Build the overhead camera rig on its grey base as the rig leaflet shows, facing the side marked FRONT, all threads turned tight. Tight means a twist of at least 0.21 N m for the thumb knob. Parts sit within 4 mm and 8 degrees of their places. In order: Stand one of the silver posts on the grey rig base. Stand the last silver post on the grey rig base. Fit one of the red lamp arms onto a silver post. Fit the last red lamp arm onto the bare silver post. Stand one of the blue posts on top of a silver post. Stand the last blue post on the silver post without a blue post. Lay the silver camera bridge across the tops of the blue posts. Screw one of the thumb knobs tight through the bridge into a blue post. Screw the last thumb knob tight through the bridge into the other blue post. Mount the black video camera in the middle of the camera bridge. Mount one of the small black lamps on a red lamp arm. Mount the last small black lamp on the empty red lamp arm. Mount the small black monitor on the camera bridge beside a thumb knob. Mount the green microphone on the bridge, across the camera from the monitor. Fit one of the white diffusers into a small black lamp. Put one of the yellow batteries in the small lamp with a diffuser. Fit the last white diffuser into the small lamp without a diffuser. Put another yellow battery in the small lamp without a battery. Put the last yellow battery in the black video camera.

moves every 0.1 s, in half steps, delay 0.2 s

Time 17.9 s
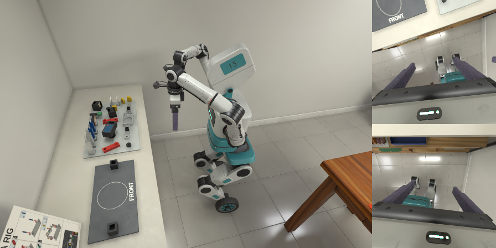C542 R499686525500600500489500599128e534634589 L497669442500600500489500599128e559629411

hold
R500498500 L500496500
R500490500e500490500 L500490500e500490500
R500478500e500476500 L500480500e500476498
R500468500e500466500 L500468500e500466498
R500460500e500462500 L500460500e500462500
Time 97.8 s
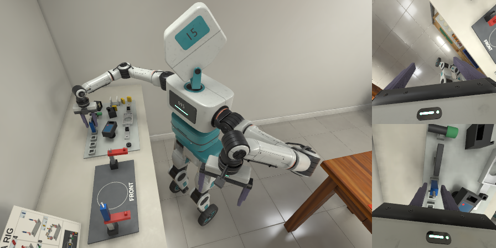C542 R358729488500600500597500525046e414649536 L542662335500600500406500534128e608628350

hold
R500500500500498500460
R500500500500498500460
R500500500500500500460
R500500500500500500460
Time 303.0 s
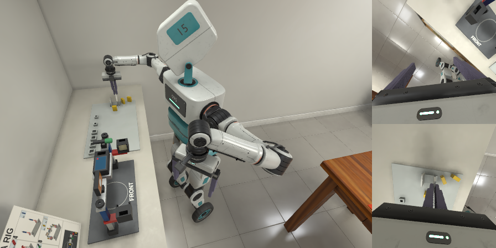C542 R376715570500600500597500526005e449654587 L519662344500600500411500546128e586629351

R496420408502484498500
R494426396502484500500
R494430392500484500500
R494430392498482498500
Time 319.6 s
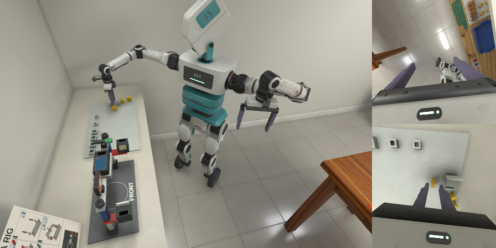C542 R375725552500600500484500599034e423648608 L593662424500600500400500507128e651629457

hold
hold
hold
R501514498
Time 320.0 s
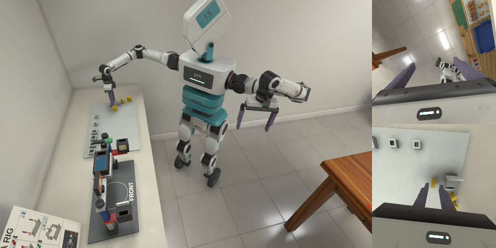C542 R375725552500600500484500599034e423648608 L593662424500600500400500507128e651629457

R502530496499498502500
R502536496
R501534498
R500530500
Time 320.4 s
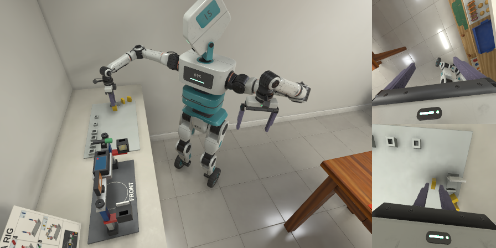C542 R375730551500600500483500599034e423648608 L593662424500600500400500507128e651629457

R498524499
hold
R500504500
hold
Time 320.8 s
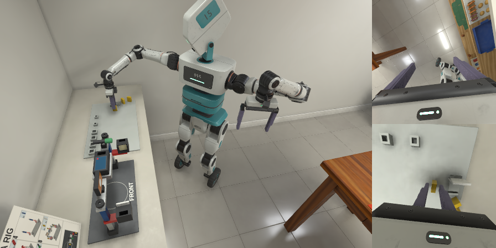C542 R375736551500600500483500599034e422648607 L593662424500600500400500507128e651629457

R502500501500500500466
hold
hold
hold
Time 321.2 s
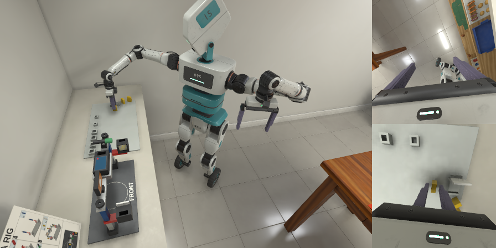C542 R375736551499600500483500599034e422648607 L593662424500600500400500507128e651629457

hold
hold
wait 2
R500478500
R500452500
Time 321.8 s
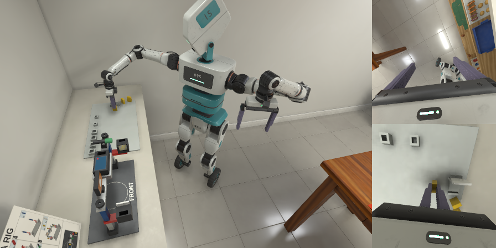C542 R375736551499600500483500599015e422648607 L593662424500600500400500507128e651629457

R498428499
R501414498
R503406493501502498500
R507406483501504498500
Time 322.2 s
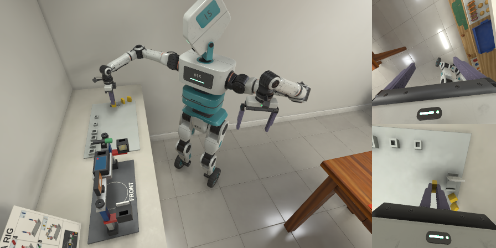C542 R375724551499600499483500599015e423648609 L593662424500600500400500507128e651629457

R515408465500508500500
R524410447502514501500
R532414429503520499500
R535420415500524500500
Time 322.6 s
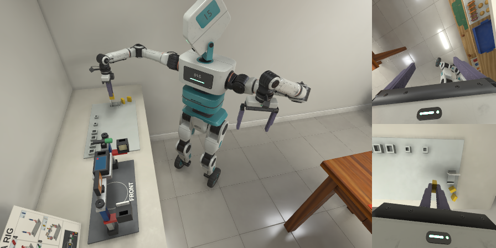C542 R378703546499600499488501599015e422646607 L593662424500600500400500507128e651629457

R537422409500526500500
R540422408500526500500e482446430
R540424408498526499500e487444427
R540422408497528501500
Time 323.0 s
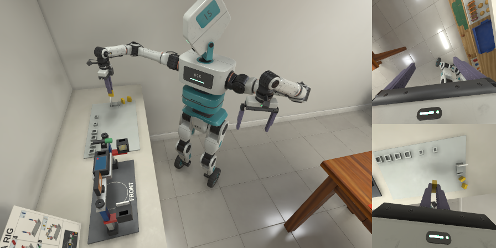C542 R386685527499600500507500600014e417638595 L593662424500600500400500507128e651629457

R540426408499526502500
R537426409499526502500
R537428416500524500500
R533438425500520500500e520446426
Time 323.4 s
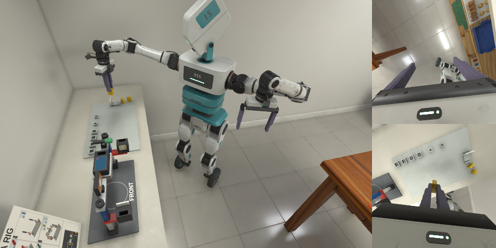C542 R394667506498600501527500596014e415626577 L593662424500600500400500507128e651629457

R523454445499516502500e521452448
R515470465497510501500e517470470
R506486485
hold
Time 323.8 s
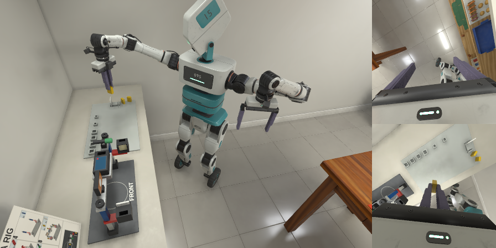C542 R401655492498600501541500591015e419615560 L593662424500600500400500507128e651629457

R500500500500500500500
hold
B501500501
B504500507
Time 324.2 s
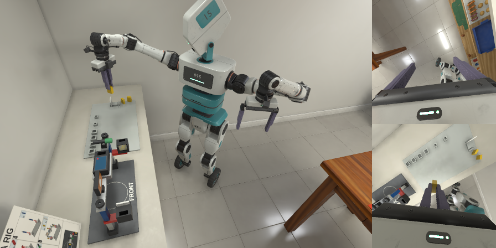C542 R401654491498600500541501591015e420613559 L593662424500600500400500507128e651629457

B511500517
B519501529
R498502495 L502502496 B527501541
R501502494 B533501551
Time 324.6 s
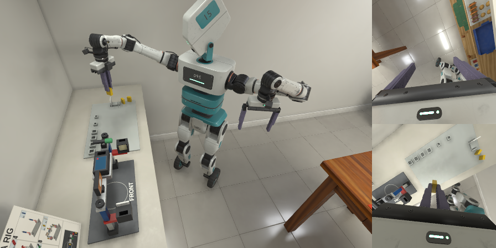C542 R402654483498600500538501592015e418613554 L595662423500600500400500503128e652629457

B538502560
B542503566
B545503571
B547503574
